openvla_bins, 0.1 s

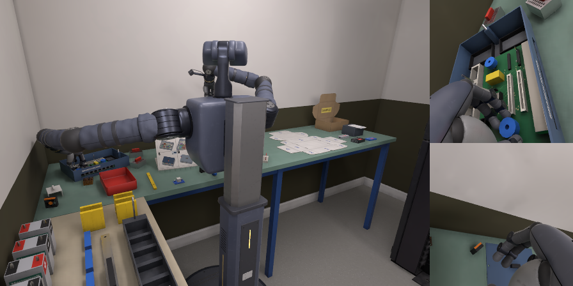R -48 -254 1498, -1 95 30, 1 -30 95, 29, tips 15 25 124, 24 69 125, 7 69 125, -10 40 66, -21 39 60. L -690 130 1236, -1 95 31, -39 29 -88, 22, tips 25 -28 124, 24 -68 125, 5 -62 124, -10 -41 56, -22 -41 51. Base. Camera 547, 1 -95 -31

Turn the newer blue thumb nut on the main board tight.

128 128 128 128 128 128 78 128 128 128 128 128 128 128 128 128 128 128 128 128 128 128 128 128 128 128 128 128 88 127 128 128 127 127 128 129 127 128 128 128 128 127 127 127 128 128 128
